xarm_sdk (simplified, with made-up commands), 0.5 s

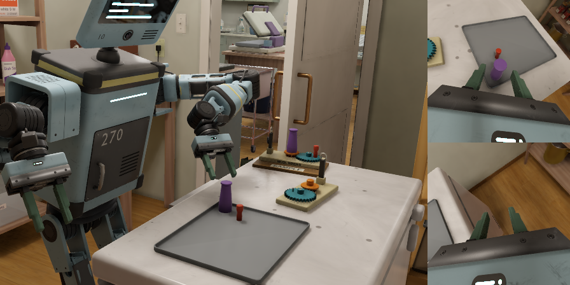R 405 -568 172, 61 -20 -77, -36 -93 -4, 43. L 449 7 105, 63 -45 -63, -57 -82 0, 56. Base. Camera 1053 -1139 563, -47 84 -27, 87 49 4
right.set_servo_cartesian([404.7, -567.7, 171.6, -177.2, -39.7, -22.6])
right.set_gripper_position(330)
left.set_servo_cartesian([449.3, 6.8, 105.3, 179.6, -50.7, -34.7])
left.set_gripper_position(429)
base.move(0.0, 0.0, 0.0)

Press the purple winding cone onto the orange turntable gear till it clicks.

right.set_servo_cartesian([405.0, -567.6, 171.3, -177.2, -39.7, -22.6])
left.set_servo_cartesian([465.5, -7.4, 72.6, 179.6, -50.6, -34.8])
